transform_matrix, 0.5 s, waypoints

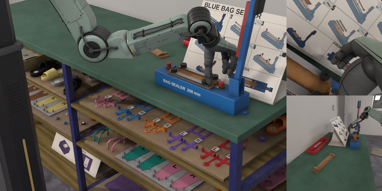R 507 -385 91, 0 0 -100, 100 0 0, 78, tips 17 8 149, 31 105 150, 8 105 150, -14 48 80. Base. Camera -673 -1318 795, 59 66 -46, 73 -68 -5
matrix: 0.001 1.000 0.001 0.507 1.000 -0.001 0.003 -0.385 0.003 0.001 -1.000 0.091; gripper: 0.078; thumb: 0.017 0.008 0.149; index: 0.031 0.105 0.150; middle: 0.008 0.105 0.150; ring: -0.014 0.048 0.080
base: 0.000 0.000 0.000

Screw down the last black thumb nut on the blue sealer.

matrix: 0.005 1.000 0.002 0.495 1.000 -0.005 0.000 -0.360 0.000 0.002 -1.000 0.091; gripper: 0.079; thumb: 0.026 0.007 0.149
base: 0.000 0.000 -0.001
